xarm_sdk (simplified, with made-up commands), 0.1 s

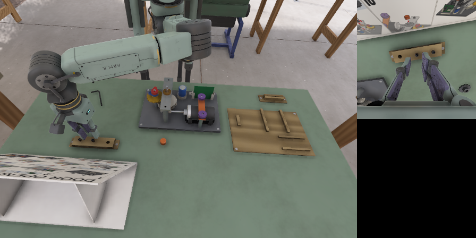R 672 -301 903, -1 1 -100, -36 -93 -1, 26. Base. Camera 1026 -79 1411, -59 12 -80, 14 99 4
arm.set_servo_cartesian([672.3, -301.0, 903.0, -179.6, 0.5, -20.8])
arm.set_gripper_position(184)
base.move(0.0, 0.0, 0.0)

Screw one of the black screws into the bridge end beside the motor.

arm.set_servo_cartesian([672.5, -300.8, 900.4, -179.8, 0.1, -20.5])
base.move(0.1, 0.0, 0.0)
